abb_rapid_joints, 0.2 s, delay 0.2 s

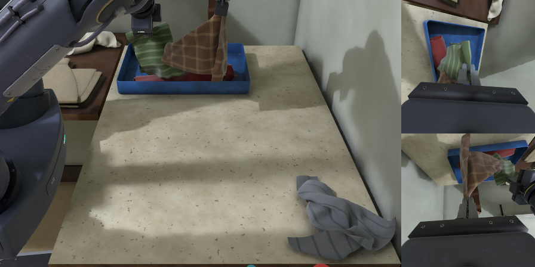R joints -18 56 32 58 -9 51 -46, 553 211 305, 9 72 -69, -99 13 0, 2. L joints -18 17 -16 123 -69 64 42, 378 361 181, 8 66 -75, 9 74 67, 6. Torso joints 489. Base. Camera 398 -712 611, 9 80 -59, 99 -11 0
T_ROB_R: MoveAbsJ [-18.4,55.6,32.1,57.6,-9.3,51.5,-46.0], vmax, fine, tool0;
T_ROB_R: g_MoveTo 2.3;
T_ROB_L: MoveAbsJ [-18.0,17.1,-16.2,123.1,-69.2,63.6,41.6], vmax, fine, tool0;
T_ROB_L: g_MoveTo 6.5;
Set_torso [489.3];
Set_base [0.0,0.0,0.0];

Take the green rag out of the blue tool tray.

T_ROB_R: MoveAbsJ [-14.1,48.9,31.1,65.6,-9.6,54.0,-46.5], vmax, fine, tool0;
T_ROB_R: g_MoveTo 3.1;
T_ROB_L: MoveAbsJ [-24.6,19.8,-12.7,127.3,-66.9,69.5,50.9], vmax, fine, tool0;
T_ROB_L: g_MoveTo 5.5;
